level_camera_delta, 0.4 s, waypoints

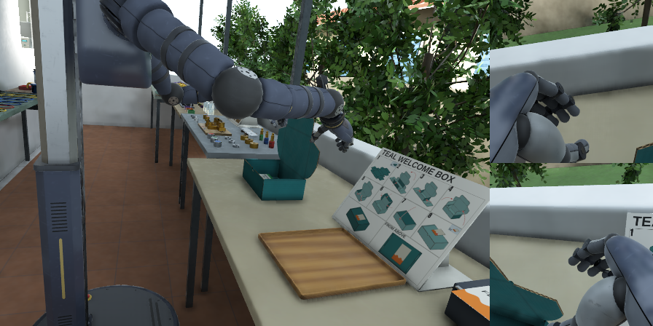R 278 193 1001, -20 70 68, 96 0 27, 75, tips 15 1 124, 21 92 125, 4 92 125, -12 92 122, -27 92 108. L 181 225 1437, 41 83 -37, -85 21 -48, 30, tips 15 -25 124, 21 -69 125, 4 -70 125, -12 -70 122, -27 -72 109. Base. Camera 1234, 3 28 96, 99 -11 0

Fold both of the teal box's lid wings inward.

R500500500500500500501t500499500i500500500m500500500r500500500l500501500 L487477463471524511501t500500500i501500500m500501500l500500500 B500500500
